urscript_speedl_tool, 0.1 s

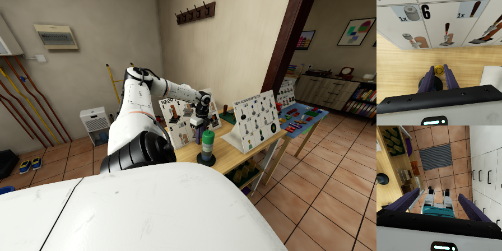R 283 149 20, 0 100 0, 23 0 -97, 128. L 70 472 579, 0 100 0, 72 0 69, 30. Base. Head 77 32. Camera 523, 0 54 84, 100 0 0

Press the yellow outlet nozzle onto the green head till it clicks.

speedl(in_tool([0.000, 0.000, 0.000, 0.00, 0.00, 0.00]), a=5) # right
rq_move(0) # right
speedl(in_tool([-0.001, 0.002, -0.221, 0.00, 0.00, 0.00]), a=5) # left
rq_move(254) # left
set_base([0.000, 0.000, 0.00])
set_head([0.00, 0.00])
